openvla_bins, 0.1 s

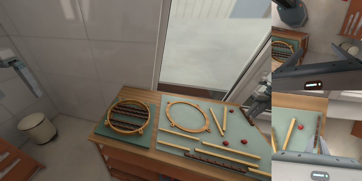R 756 159 653, -1 81 59, 95 19 -25, 21. L -453 16 386, 0 81 59, -100 4 -6, 128. Base. Camera 561, 0 -81 -59

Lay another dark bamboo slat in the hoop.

127 128 128 128 128 128 42 128 128 128 128 128 128 255 128 128 128
